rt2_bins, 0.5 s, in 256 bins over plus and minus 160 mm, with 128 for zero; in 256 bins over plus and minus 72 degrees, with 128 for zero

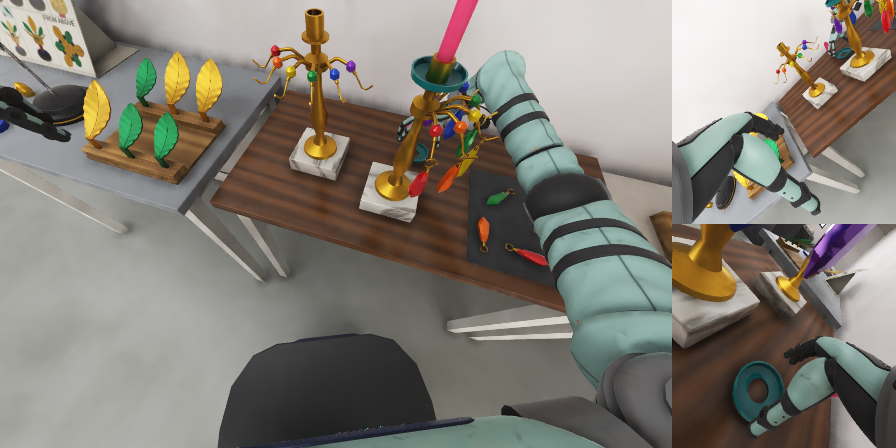R 665 -292 46, 0 0 -100, 37 93 0, 81, tips 13 -10 103, 18 89 104, 3 90 105. L 362 261 319, 0 -1 -100, -94 34 -1, 81, tips 13 10 103, 18 -89 104, 3 -90 105. Base. Head -6 47. Camera 201 -8 475, 47 -7 -88, -10 -99 3

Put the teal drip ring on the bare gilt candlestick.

0 127 128 116 128 127 128 0 128 128 128 128 128 128 128 128 128 128 128 128 128 128 128 0 128 128 128 128 128 128 128 128 128 128 128 128 128 128
